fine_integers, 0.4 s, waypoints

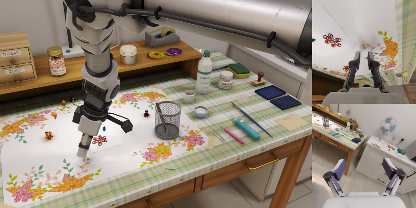R 618 -357 257, 50 85 -17, 83 -41 38, 96. L 314 772 42, -8 30 -95, -97 -25 1, 20. Camera -208 397 589, 80 26 -54, 32 -95 3
61779,-35704,25668,-16015,-14026,-17048,9599,31354,77205,4238,-23188,17918,3756,2000

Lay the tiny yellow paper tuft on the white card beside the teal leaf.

61695,-35713,25718,-15996,-14022,-17074,9600,31245,77363,3662,-23185,17884,3775,2000
